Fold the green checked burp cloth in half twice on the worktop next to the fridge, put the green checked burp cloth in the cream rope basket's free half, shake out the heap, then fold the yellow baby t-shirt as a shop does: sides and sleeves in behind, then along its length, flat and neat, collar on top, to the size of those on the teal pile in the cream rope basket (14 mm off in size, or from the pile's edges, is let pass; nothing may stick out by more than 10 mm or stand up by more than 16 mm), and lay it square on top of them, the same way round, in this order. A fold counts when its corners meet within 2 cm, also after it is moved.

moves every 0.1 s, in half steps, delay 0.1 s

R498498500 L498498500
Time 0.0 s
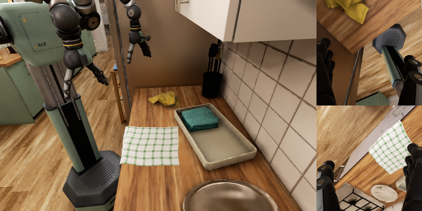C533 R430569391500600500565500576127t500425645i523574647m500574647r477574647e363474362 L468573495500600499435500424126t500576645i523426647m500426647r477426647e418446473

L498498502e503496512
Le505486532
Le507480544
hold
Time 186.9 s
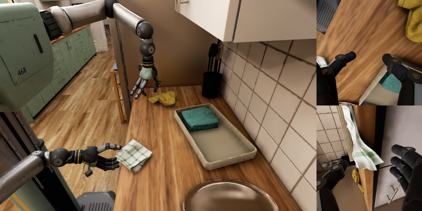C533 R445654380591531526470595492079t500451645i523547646m500547647r477547647e378604294 L485608454500600500581500559048t500533645i523399630m500468647r477400632e437509501

R506500499
hold
hold
hold
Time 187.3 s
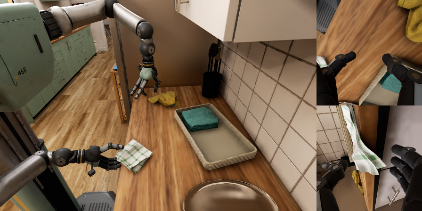C533 R447654381591531526470595492079t500451645i523547646m500547647r477547647e380604295 L485608454500600500581500559048t500533645i523399630m500468647r477400632e437509501

R504498500
R510498499t500502500i500498500m500498500r500499500
R512498499t500506500i500495500m500495500r500495500
R510498497t500509500i500491500m500491500r500492500
R504496498t500511500i500489500m500489500r500489500
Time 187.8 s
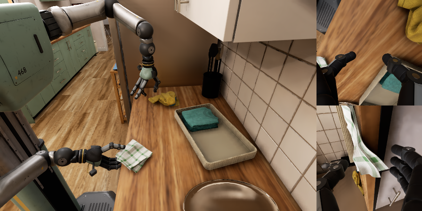C533 R449654381591531526470595492076t500452645i523545646m500546647r477546647e381604295 L485608454500600499581500559048t500533645i523399630m500468647r477400632e437509501

R498492498t500509500i500488500m500488500r500489500
R496492498t500510500i500500501m500488500r500488500
R498490498t500510500i500502500m500488500r500488500
R498490498t500512500m500488500r500488500
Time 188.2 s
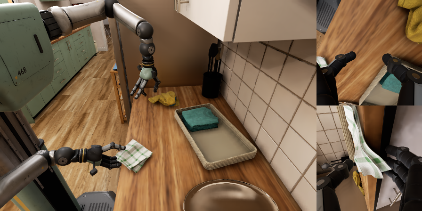C533 R449653381591531526470595492053t500463645i523537647m500533647r477534647e381604294 L485608454500600500581500559048t500533645i523399630m500468647r477400632e437509501

R498492498t500512500m500489500r500488500
R498492498t500511500m500495500r500494500
R498492498t500506500m500495500r500495500
R496490498t500502499m500499499r500498499
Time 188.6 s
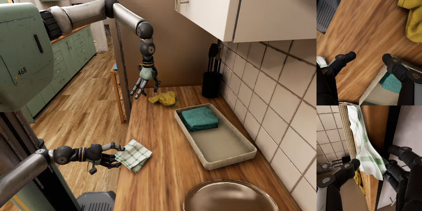C533 R449651381591531526470595492029t500475645i523542647m500521647r477521647e381604294 L485608454500600499581500559048t500533645i523399630m500468647r477400632e437509501

R494490497t500504498i500494499m500496499r500496498
R494492497t500506498i500494500m500496499r500495499
R496492498t500506498i500495500m500496499r500496499
R498492498t500499501i500499501m500501501r500502501
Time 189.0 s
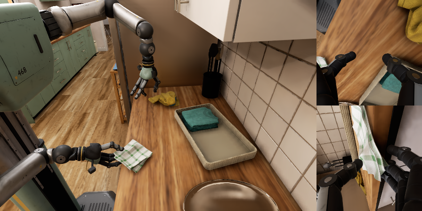C533 R448650381591531526470595492021t500480644i523538646m500518646r477517646e380604293 L485608454500600500581500559048t500533645i523399630m500468647r477400632e437509501

R498492498t500498501i500497500r500503501
R496492498i500494500m500502501
R496492498i500491500
R496492498i500489500
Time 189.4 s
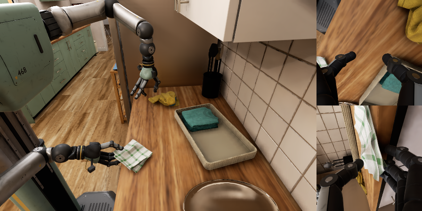C533 R448648381591531526470595492021t500481644i523535647m500518647r477518647e380604293 L485608454500600500581500559048t500533645i523399630m500468647r477400632e437509501

R496492498i500488500
R498494498t500501500i500500499m500499500r500499500
R498496498t500504499i500501499m500496499r500497499
Rt500499501i500498500m500500499r500501500
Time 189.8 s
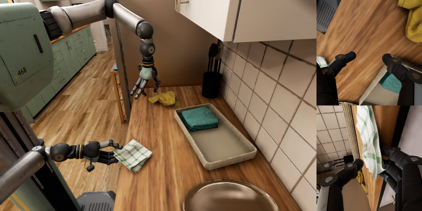C533 R447647381591531526470595492021t500480644i523523647m500518647r477518647e380604293 L485608454500600500581500559048t500533645i523399630m500468647r477400632e437509501

Rm500501500r500501500
Rt500498501
Ri500495500
hold
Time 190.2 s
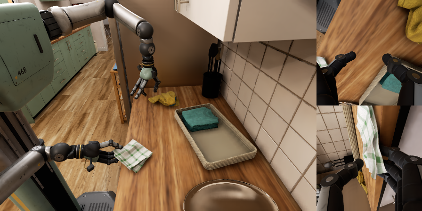C533 R447647381591531526470595492020t500481645i523523647m500518646r477518646e380604293 L485608454500600500581500559048t500533645i523399630m500468647r477400632e437509501

hold
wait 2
R500498498t500503500i500497500m500497500r500497500
Rt500505500i500495500m500495500r500495500
R502500498t500505500
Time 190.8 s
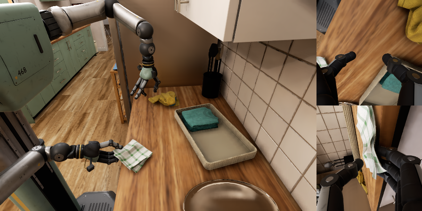C533 R448647381591531526470595492020t500481645i523518646m500518647r477518646e380604293 L485608454500600500581500559048t500533645i523399630m500468647r477400632e437509501

Rt500505500i500495500m500495500r500495500
R502498498t500505500i500495500m500495500r500495500
Rt500505500i500495500m500495500r500495500
R500498498t500505500i500495500m500495500r500495500
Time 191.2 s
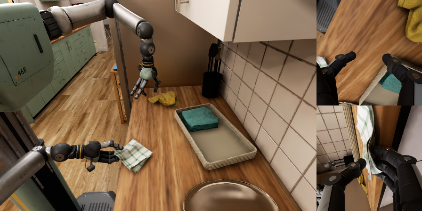C533 R448647381591531526470595492009t500486645i523513647m500512647r477512647e380604293 L485608454500600500581500559048t500533645i523399630m500468647r477400632e437509501

R500500498t500505500i500495500m500495500r500495500
Rt500505500i500495500m500495500r500495500
Rt500506500i500495500m500494500r500495500
Rt500507499i500495500m500493499r500495500
